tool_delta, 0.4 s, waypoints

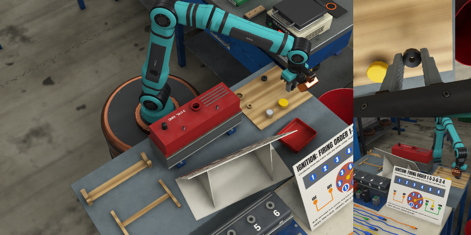R 394 1499 1213, 0 100 0, 81 0 58, 26. Camera 1553, -6 81 58, 100 7 0

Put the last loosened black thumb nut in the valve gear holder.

R501500526500500500474
